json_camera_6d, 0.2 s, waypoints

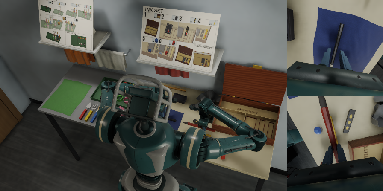R 358 186 1662, 15 65 75, 41 -73 55, 15. L 126 113 1830, 16 65 75, -41 73 -55, 28. Base. Camera 1512, -15 -65 -75
{"right": {"position": [0.358, 0.186, 1.662], "rotation": [-0.899, -0.226, 0.376, 0.413, -0.726, 0.550], "gripper": 0.015}, "left": {"position": [0.126, 0.113, 1.830], "rotation": [0.900, 0.217, -0.377, -0.406, 0.730, -0.549], "gripper": 0.028}, "base": [0.000, 0.000, 0.000]}

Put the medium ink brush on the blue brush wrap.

{"right": {"position": [0.347, 0.183, 1.668], "rotation": [-0.899, -0.226, 0.375, 0.412, -0.726, 0.550], "gripper": 0.000}, "left": {"position": [0.128, 0.099, 1.835], "rotation": [0.900, 0.218, -0.376, -0.404, 0.741, -0.536], "gripper": 0.028}, "base": [0.000, 0.000, 0.000]}
